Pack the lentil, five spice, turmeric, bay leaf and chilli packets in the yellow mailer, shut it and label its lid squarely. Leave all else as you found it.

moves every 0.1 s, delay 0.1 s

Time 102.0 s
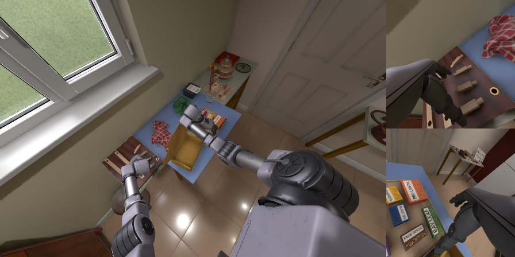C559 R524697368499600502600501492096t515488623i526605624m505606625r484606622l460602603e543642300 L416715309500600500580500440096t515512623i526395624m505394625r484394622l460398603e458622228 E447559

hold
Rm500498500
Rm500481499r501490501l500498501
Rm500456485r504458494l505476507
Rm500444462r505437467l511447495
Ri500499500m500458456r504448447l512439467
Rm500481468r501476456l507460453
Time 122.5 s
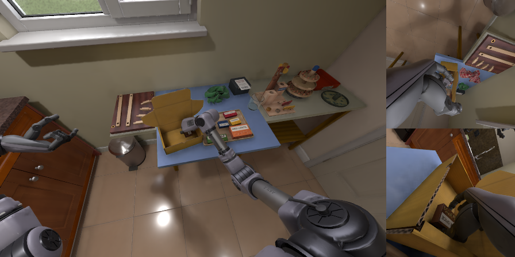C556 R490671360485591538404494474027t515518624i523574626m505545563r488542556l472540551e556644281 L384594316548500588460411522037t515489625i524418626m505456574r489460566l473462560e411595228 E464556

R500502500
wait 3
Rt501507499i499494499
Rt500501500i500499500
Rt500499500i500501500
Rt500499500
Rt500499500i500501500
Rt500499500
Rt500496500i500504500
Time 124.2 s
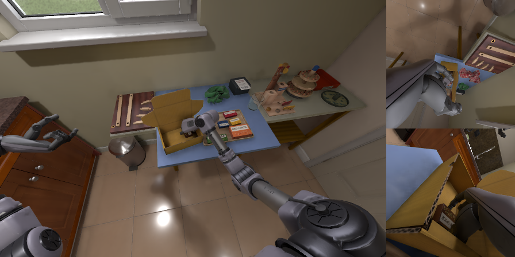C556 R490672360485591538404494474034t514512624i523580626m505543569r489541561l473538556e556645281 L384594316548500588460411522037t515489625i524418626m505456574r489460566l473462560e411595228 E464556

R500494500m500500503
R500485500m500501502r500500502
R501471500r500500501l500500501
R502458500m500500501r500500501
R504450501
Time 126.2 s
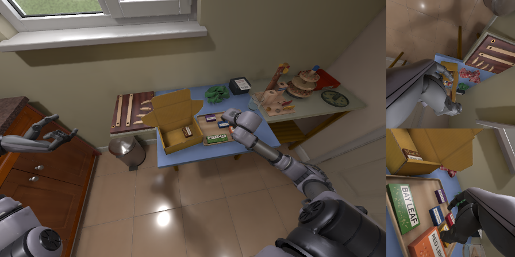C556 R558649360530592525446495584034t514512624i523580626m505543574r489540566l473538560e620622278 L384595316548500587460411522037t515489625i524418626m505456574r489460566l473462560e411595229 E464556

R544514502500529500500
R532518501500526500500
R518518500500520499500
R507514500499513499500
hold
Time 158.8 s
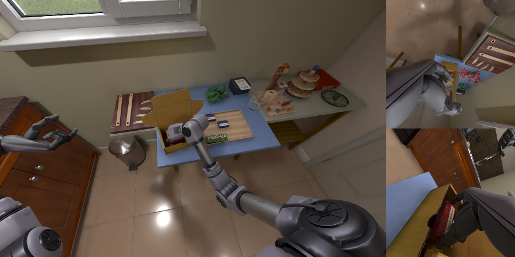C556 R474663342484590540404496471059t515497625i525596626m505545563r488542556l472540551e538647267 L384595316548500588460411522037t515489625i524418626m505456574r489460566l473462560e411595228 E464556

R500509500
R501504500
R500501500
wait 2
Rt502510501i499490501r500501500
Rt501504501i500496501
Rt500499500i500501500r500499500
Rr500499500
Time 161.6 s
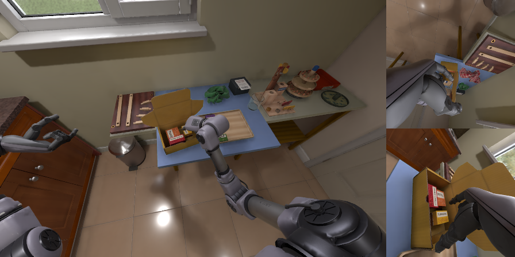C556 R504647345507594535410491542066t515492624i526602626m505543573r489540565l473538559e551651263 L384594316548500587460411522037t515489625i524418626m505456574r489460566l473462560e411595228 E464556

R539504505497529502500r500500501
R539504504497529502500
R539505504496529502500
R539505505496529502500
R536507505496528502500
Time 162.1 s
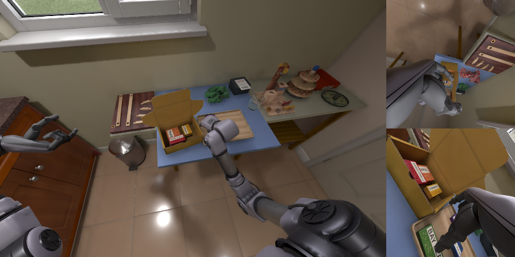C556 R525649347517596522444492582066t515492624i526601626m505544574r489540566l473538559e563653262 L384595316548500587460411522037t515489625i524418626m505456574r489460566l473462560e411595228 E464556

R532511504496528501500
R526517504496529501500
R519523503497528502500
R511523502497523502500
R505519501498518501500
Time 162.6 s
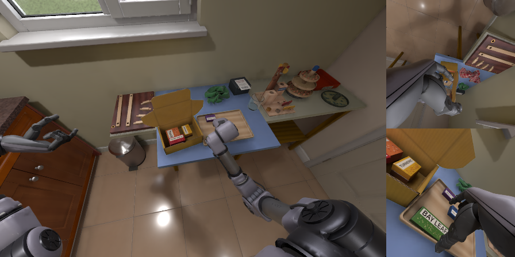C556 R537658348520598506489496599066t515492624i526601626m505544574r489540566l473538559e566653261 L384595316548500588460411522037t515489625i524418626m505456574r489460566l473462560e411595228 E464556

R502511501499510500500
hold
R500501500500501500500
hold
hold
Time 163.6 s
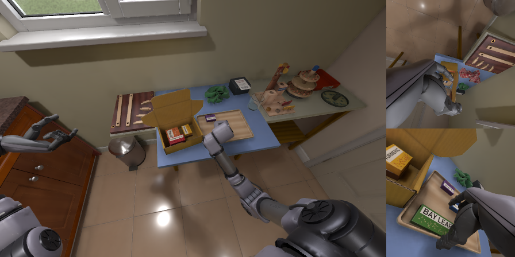C556 R538662348520598503498497600054t515500624i525594627m505544574r489540566l473538559e564653260 L384594316548500588460411522037t515489625i524418626m505456574r489460566l473462560e411595228 E464556

R500503499t500511500i499494499
R500503500t500511500i499492499
R500503500t500505500i499490500
R500503500t500504500i499495500
R500503500t500502500i500495500
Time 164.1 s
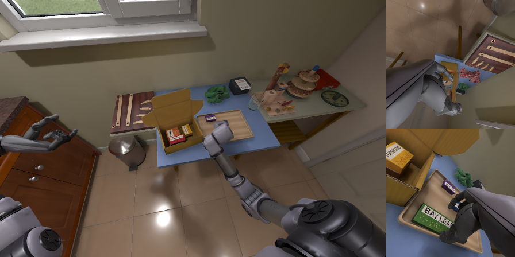C556 R538664348520598503498497600037t515512624i524582626m505544574r489540566l473538559e564653259 L384595316548500588460411522037t515489625i524418626m505456574r489460566l473462560e411595228 E464556

R500503500t500501500i500498500
R500502500t500505500i499494500m500500499r500500498l500500499
R500502500t500499500i500498500m500500501r500499500l500499500
R500503499t500501500i500498500m500500501r500499500l500499500
R500503499t500499500i500501500m500500501r500500501l500500501
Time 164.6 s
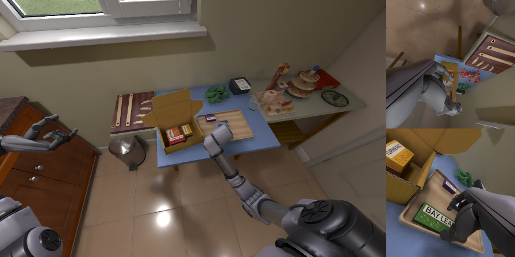C556 R538665348520598503498497600032t515514625i523578626m505544574r489539566l473537559e565653259 L384594316548500588460411522037t515489625i524418626m505456574r489460566l473462560e411595228 E464556

R500503500
R500503500
R500503500
R500504500
R500504500
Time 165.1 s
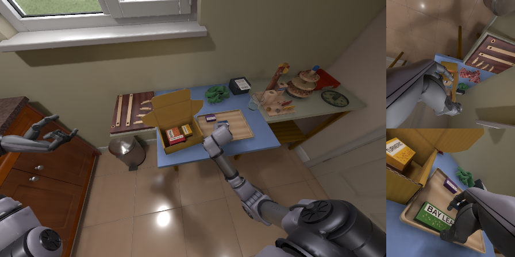C556 R538667348520598503498497600032t515514625i523579626m505544575r489540566l473537560e565653258 L384595316548500588460411522037t515489625i524418626m505456574r489460566l473462560e411595228 E464556

R500505500
R500506501
R500504504
R499502507
R499500509
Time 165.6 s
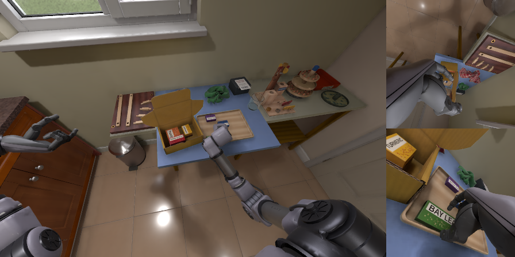C556 R537669350520598503498497600032t515514625i523579626m505544575r489540566l473537560e565653258 L384595316548500588460411522037t515489625i524418626m505456574r489460566l473462560e411595228 E464556

R499500509
R499500507
R499500505
hold
hold
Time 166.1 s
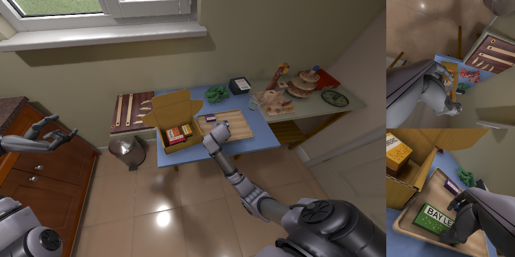C556 R537669353520598503498497600032t515514624i523579626m505544575r489540566l473537560e565653261 L384595316548500588460411522037t515489625i524418626m505456574r489460566l473462560e411595228 E464556

R500500500
hold
Rt500499500i500502500
R500499499t500498500
hold
R500499497
R501500496
R501502497
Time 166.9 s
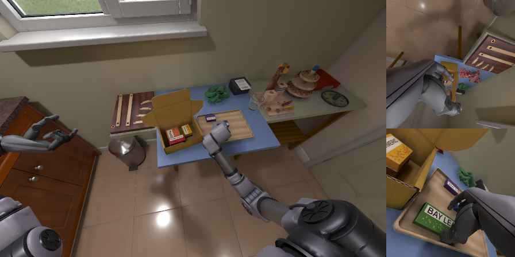C556 R537668352520598503498497600035t515512624i524581626m505544575r489540566l473537560e565653261 L384594316548500588460411522037t515489625i524418626m505456574r489460566l473462560e411595228 E464556

R500503498
R500504500
R499504501
R500503503
R499502504
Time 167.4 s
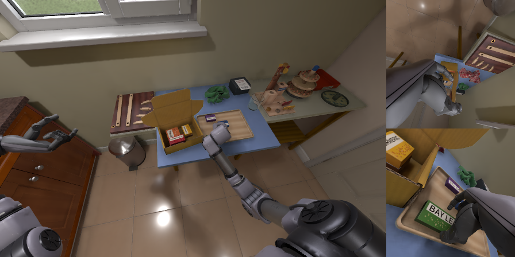C556 R537670352520598503498497600036t515512624i524581626m505544575r489540566l473537560e565653260 L384595316548500588460411522037t515489625i524418626m505456574r489460566l473462560e411595228 E464556

R500503503
R500503500
R500503498
R500502498
R500502499
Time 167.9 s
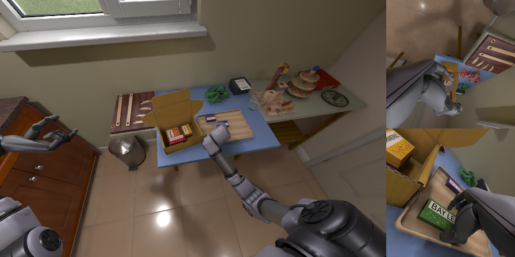C556 R537672352520598503498497600035t515512624i524581626m505544575r489540566l473537560e565653260 L384595316548500588460411522037t515489625i524418626m505456574r489460566l473462560e411595228 E464556

hold
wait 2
Rt500504500i500497500
Rt500505500i499495500
Rt500505500
Rt500504500i499495500
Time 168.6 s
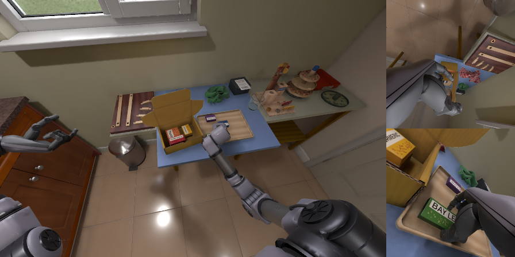C556 R537672352520598503498497600030t515516625i523577626m505544575r489540566l473537560e565653260 L384595316548500588460411522037t515489625i524418626m505456574r489460566l473462560e411595228 E464556

Rt500504500i499495500
Ri500496499m500500499l500500499
Rt501508499i499492498m500500497r500500497l500500498
Rt501513498i499488497l500500497
Rm500500497r500500497
Rt502514498i499487498m500500497r500500497l500500497
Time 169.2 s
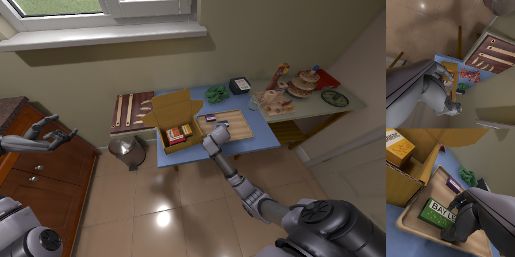C556 R537672352520598503498497600027t514517624i523574625m505544572r489540563l473538558e565653260 L384595316548500588460411522037t515489625i524418626m505456574r489460566l473462560e411595228 E464556

Rm500500497r500500497
Rm500500497r500500497l500500498
R500498500m500500497r500500497l500500498
R500496500
R500489500m500500497r500501497l500501498
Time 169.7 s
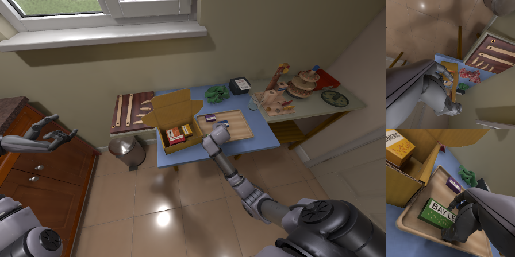C556 R537671352520598503498497600026t514517624i523574626m505544567r489540559l473538554e565653260 L384595316548500588460411522037t515489625i524418626m505456574r489460566l473462560e411595228 E464556

R500479500
R500470500500497500500m500500497l500501498
R500466500500491500500m500501498r500501499
R499467500500484499500
R498470500499478499500m500501499r500502499l500501499
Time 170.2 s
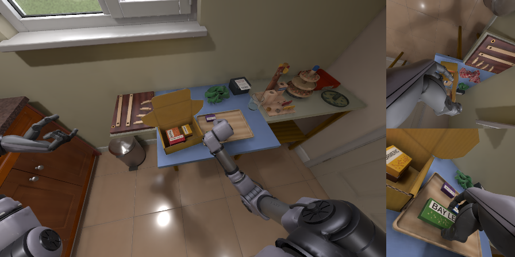C556 R537659352520598505490497599027t514517625i523574626m505544564r488542556l473539552e567651265 L384594316548500587460411522037t515489625i524418626m505456574r489460566l473462560e411595228 E464556

R495474500499474500500
R492477501500473501500
R488481501500473501500
R483485501500473500500
R479489502500473500500
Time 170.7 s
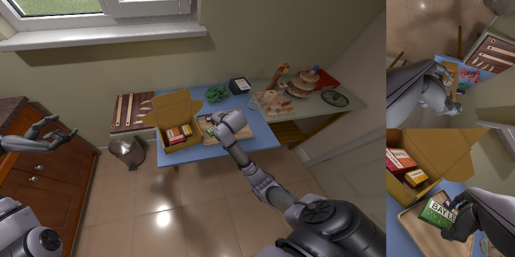C556 R533646352516598514446497584027t514517625i523574626m505545563r488543556l472540551e579646275 L384595316548500587460411522037t515489625i524418626m505456574r489460566l473462560e411595228 E464556

R475492503499473501500
R473496504499474501500
R470498504500474501500
R468500504500473501500
R468500504500473500500
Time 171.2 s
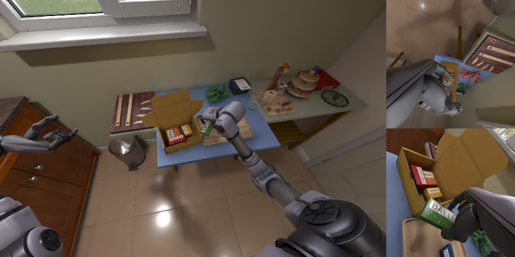C556 R519643354508598519413498550027t514517625i523574626m505545563r488543556l472540551e574643283 L384595316548500588460411522037t515489625i524418626m505456574r489460566l473462560e411595228 E464556

R468500504500473500500
R468500504500473501500
R470500504499473501500
R472501504500474500500
R473506504500475500500
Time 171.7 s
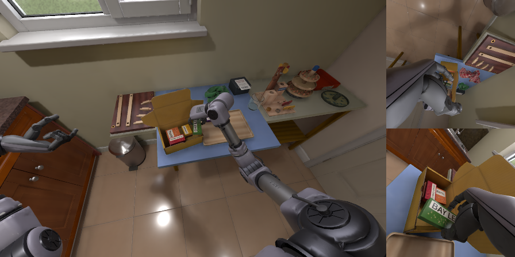C556 R502644356498598520400498503027t514517625i523574626m505545563r488543556l472540551e560639291 L384595316548500588460411522037t515489625i524418626m505456574r489460566l473462560e411595228 E464556

R476514503500478500500
R483523502500485500500
R491533501500493500500
R495535500
R499528500
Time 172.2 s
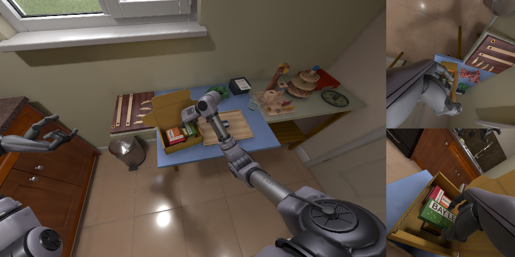C556 R492656357493598519403498475027t514517625i523574626m505545563r488543556l472540551e552638291 L384595316548500588460411522037t515489625i524418626m505456574r489460566l473462560e411595228 E464556

R500517501
R500510501
R500505500
hold
hold
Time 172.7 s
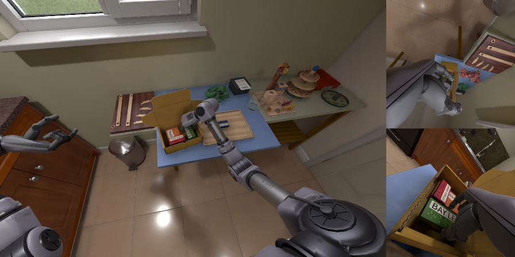C556 R492662357493598519403498476027t514517625i523574626m505545563r488543556l472540551e553639289 L384595316548500588460411522037t515489625i524418626m505456574r489460566l473462560e411595228 E464556

hold
Rt501507499i499493499
Rt501500500i500499500
Rt500499500i500501500
hold
Rt500499500i500501500
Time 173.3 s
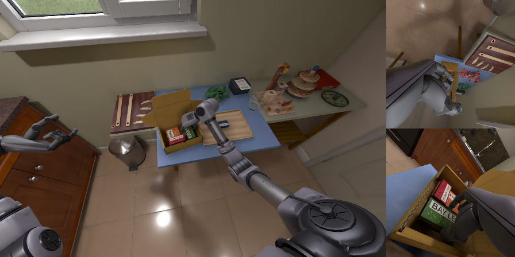C556 R492662357493598519403498476030t514516625i523576626m505545563r488543556l472540551e553639289 L384595316548500588460411522037t515489625i524418626m505456574r489460566l473462560e411595228 E464556

Ri500501500
Rt500495500i500505500m500500501
Rt500496500m500499505r500498505l500499504
Rt500498500i500503500m500498507r500499505
Rt501500500m500498508r500499505l500499505
Rm500500506r500499505l500499505
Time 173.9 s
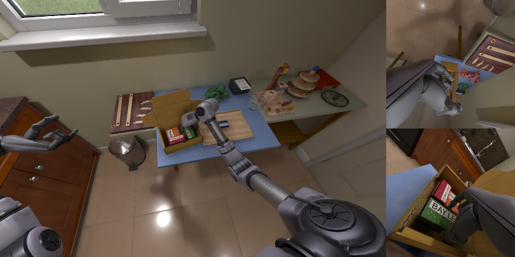C556 R492662357493598519403498476035t514512625i524580626m505543569r488542560l473539554e553639289 L384595316548500588460411522037t515489625i524418626m505456574r489460566l473462560e411595228 E464556

Rr500499505
R500498500m500501502r500499504
R500495500l500500501
R500487499m500500501
R501476498
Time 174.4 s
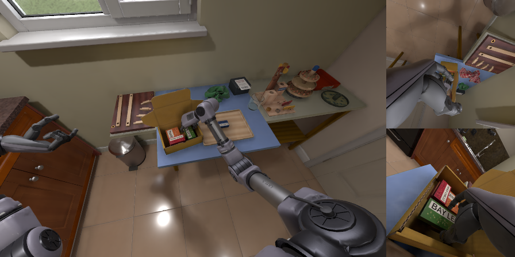C556 R492660357493598519403498476035t515512625i523580626m505544574r489540565l473538559e553639290 L384595316548500588460411522037t515489625i524418626m505456574r489460566l473462560e411595228 E464556

R497469493500500502500
R489468487501501505500
R478474480501501508500
R467483476500501510500
R461488475499500512500
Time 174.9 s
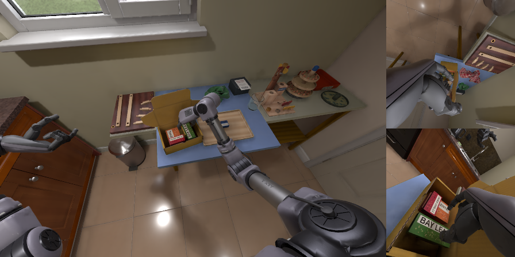C556 R486646351485597521403490477035t515512625i523580626m505544574r489540565l473538559e549640287 L384595316548500587460411522037t515489625i524418626m505456574r489460566l473462560e411595228 E464556

R457489476498499513500
R458489478498499513500
R456489479498499513500
R461491481499499512500
R469493485499499509500
